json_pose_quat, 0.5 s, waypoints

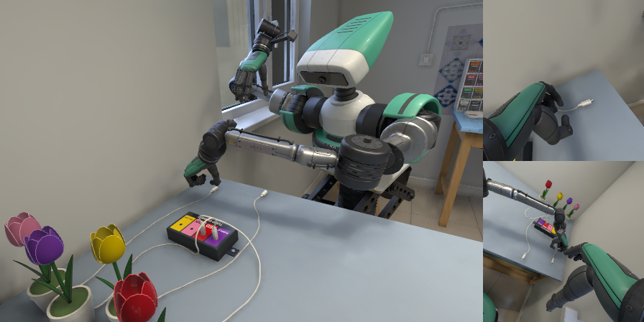R 366 -163 296, 0 0 -100, 96 29 0, 96, tips 15 -12 123, 21 106 124, 4 106 125, -13 107 122, -28 104 102. L 589 -122 52, -24 -8 -97, -52 85 5, 10, tips 18 -29 107, 18 -65 108, 6 -44 74, -10 -40 66, -21 -39 60. Base. Camera 862 532 420, -48 -79 -38, -84 54 -6
{"right": {"position": [0.366, -0.163, 0.296], "rotation": [0.000, -0.596, -0.803, 0.001], "gripper": 0.096, "thumb": [0.015, -0.012, 0.123], "index": [0.021, 0.106, 0.124], "middle": [0.004, 0.106, 0.125], "ring": [-0.013, 0.107, 0.122], "little": [-0.028, 0.104, 0.102]}, "left": {"position": [0.589, -0.122, 0.052], "rotation": [0.128, 0.270, -0.954, 0.008], "gripper": 0.010, "thumb": [0.018, -0.029, 0.107], "index": [0.018, -0.065, 0.108], "middle": [0.006, -0.044, 0.074], "ring": [-0.010, -0.040, 0.066], "little": [-0.021, -0.039, 0.060]}, "base": [0.000, 0.000, 0.000]}

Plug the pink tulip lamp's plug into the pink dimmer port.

{"left": {"position": [0.561, -0.153, 0.021], "rotation": [0.233, 0.215, -0.947, 0.053]}}
